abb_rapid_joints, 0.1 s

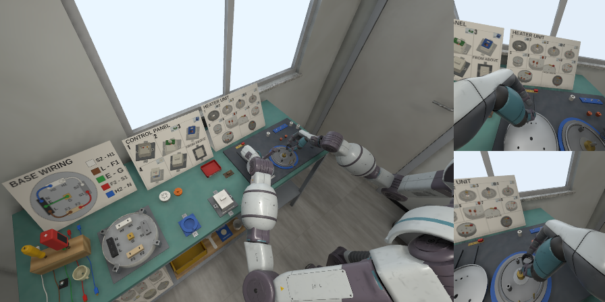R joints 23 22 -24 119 3 -77 79, 659 -113 95, 32 45 -83, 81 -58 0, 13, tips 21 33 153, 24 79 154, 9 55 79. L joints 39 42 -38 110 36 -53 74, 710 122 128, 16 -62 -76, -97 -24 0, 2, tips 21 -42 153, 24 -74 155, 9 -54 92. Torso joints 553. Base. Camera 242 690 1034, 49 -39 -78, -58 -81 3
T_ROB_R: MoveAbsJ [22.9,22.4,-23.8,119.0,3.1,-77.1,78.7], vmax, fine, tool0;
T_ROB_R: g_MoveTo 13.3;
T_ROB_R: Set_thumb [21.0,33.3,152.9];
T_ROB_R: Set_index [23.8,79.3,154.5];
T_ROB_R: Set_middle [9.0,54.7,79.5];
T_ROB_L: MoveAbsJ [38.7,42.2,-37.5,109.6,35.7,-53.1,73.5], vmax, fine, tool0;
T_ROB_L: g_MoveTo 1.6;
T_ROB_L: Set_thumb [21.3,-42.1,152.8];
T_ROB_L: Set_index [23.9,-74.0,154.6];
T_ROB_L: Set_middle [8.8,-54.1,92.5];
Set_torso [552.8];
Set_base [0.0,0.0,0.0];

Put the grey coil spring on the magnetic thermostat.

T_ROB_R: MoveAbsJ [22.3,21.5,-25.8,117.7,2.9,-74.6,78.3], vmax, fine, tool0;
T_ROB_R: g_MoveTo 0.0;
T_ROB_R: Set_thumb [22.2,45.7,150.2];
T_ROB_R: Set_index [25.3,68.2,151.6];
T_ROB_R: Set_middle [9.0,55.4,79.0];
T_ROB_L: MoveAbsJ [38.7,42.2,-37.5,109.5,35.7,-53.1,73.5], vmax, fine, tool0;
T_ROB_L: Set_thumb [21.2,-41.9,152.9];
T_ROB_L: Set_index [23.4,-74.0,154.5];
T_ROB_L: Set_middle [8.8,-54.1,92.6];
Set_base [-0.1,-0.1,0.0];
